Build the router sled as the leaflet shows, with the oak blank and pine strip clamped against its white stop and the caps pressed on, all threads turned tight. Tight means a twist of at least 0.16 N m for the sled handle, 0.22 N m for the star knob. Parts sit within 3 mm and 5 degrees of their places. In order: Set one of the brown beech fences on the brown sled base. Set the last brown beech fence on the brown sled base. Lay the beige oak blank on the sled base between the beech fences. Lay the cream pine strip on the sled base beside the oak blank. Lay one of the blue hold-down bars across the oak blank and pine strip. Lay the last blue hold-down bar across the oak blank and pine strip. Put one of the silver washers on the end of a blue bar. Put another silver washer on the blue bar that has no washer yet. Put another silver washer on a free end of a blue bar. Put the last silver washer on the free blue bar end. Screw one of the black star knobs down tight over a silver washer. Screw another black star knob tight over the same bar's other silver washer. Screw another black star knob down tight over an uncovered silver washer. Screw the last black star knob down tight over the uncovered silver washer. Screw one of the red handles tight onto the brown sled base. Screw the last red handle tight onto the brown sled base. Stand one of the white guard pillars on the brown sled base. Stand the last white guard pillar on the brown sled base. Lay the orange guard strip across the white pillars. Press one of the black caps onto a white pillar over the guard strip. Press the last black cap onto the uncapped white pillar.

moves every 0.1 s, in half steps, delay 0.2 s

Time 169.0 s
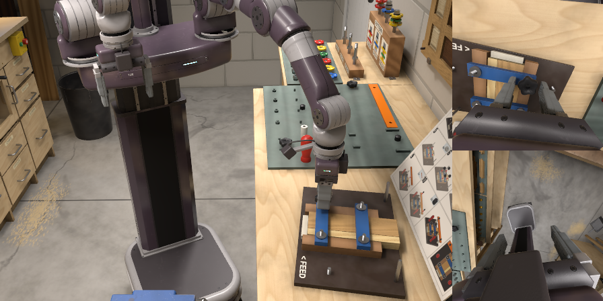C533 R437621496499600501408500462094e410514536 L548678467499600501496499600049e524580517

L499498503500388500500
L498498501500388500500
L498498501500388500500
L498498501499390498500
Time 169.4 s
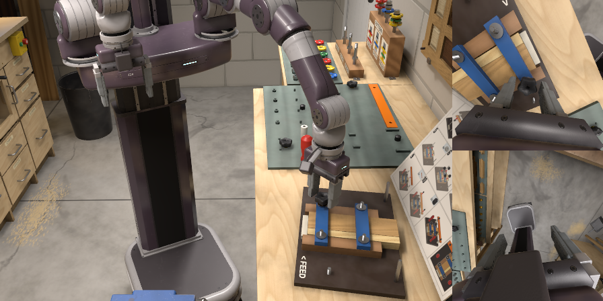C533 R437621496499600501408500462094e410514536 L548678467499600501422499562049e524579516

L499498503499406498500
L499498503500428500500
L498498501500460500500
L498498501500486500460
